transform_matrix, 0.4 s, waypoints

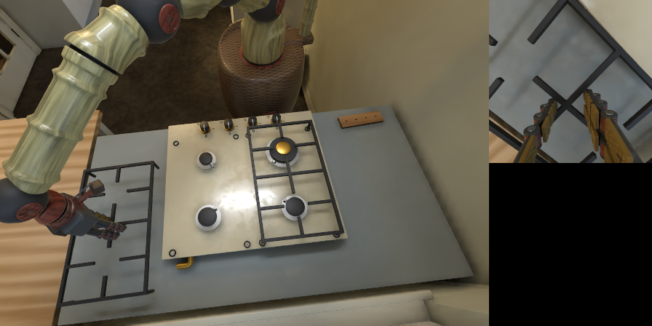R 601 -579 106, 0 1 -100, 75 67 1, 43. Base. Camera 781 -193 747, -42 5 -91, 18 98 -4
matrix: -0.666 0.746 0.002 0.601 0.746 0.666 0.005 -0.579 0.003 0.005 -1.000 0.106; gripper: 0.043
base: 0.000 0.000 0.000

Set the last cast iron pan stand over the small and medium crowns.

matrix: -0.666 0.746 0.004 0.590 0.746 0.666 0.001 -0.534 -0.002 0.003 -1.000 0.174; gripper: 0.030
